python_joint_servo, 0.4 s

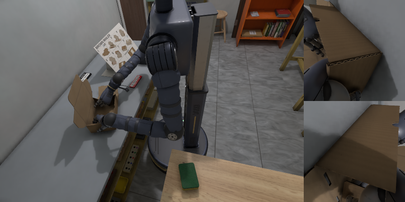R joints 24 25 -64 95 5 -29 -39, 516 7 785, 81 -2 -58, -4 100 -9, 0, tips 13 30 123, 21 46 124, 4 43 122, -12 47 122, -28 88 110. L joints -9 18 -8 109 35 -51 -92, 480 206 783, 68 24 -70, -16 97 17, 5, tips 13 -39 122, 21 -59 124, 4 -58 124, -12 -56 121, -27 -60 109. Torso joints 744. Base. Camera 53 734 1583, 10 -67 -73, -99 -2 -12
right.servo_j([0.421, 0.435, -1.121, 1.654, 0.094, -0.514, -0.674])
right.gripper.move(0.000)
right.move_thumb(0.013, 0.030, 0.123)
right.move_index(0.021, 0.046, 0.124)
right.move_middle(0.004, 0.043, 0.122)
right.move_ring(-0.012, 0.047, 0.122)
right.move_little(-0.028, 0.088, 0.110)
left.servo_j([-0.160, 0.321, -0.137, 1.898, 0.611, -0.886, -1.611])
left.gripper.move(0.005)
left.move_thumb(0.013, -0.039, 0.122)
left.move_index(0.021, -0.059, 0.124)
left.move_middle(0.004, -0.058, 0.124)
left.move_ring(-0.012, -0.056, 0.121)
left.move_little(-0.027, -0.060, 0.109)
torso.move(0.744)
base.move(0.000, 0.000, 0.000)

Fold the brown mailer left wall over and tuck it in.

right.servo_j([0.421, 0.433, -1.121, 1.649, 0.093, -0.511, -0.675])
right.move_thumb(0.014, 0.050, 0.116)
right.move_index(0.020, 0.033, 0.117)
right.move_middle(0.005, 0.042, 0.121)
right.move_ring(-0.013, 0.047, 0.121)
right.move_little(-0.028, 0.089, 0.110)
left.servo_j([-0.171, 0.301, -0.139, 1.885, 0.578, -0.853, -1.613])
left.gripper.move(0.000)
left.move_thumb(0.018, -0.060, 0.113)
left.move_index(0.020, -0.050, 0.120)
left.move_middle(0.004, -0.053, 0.122)
left.move_ring(-0.012, -0.054, 0.120)
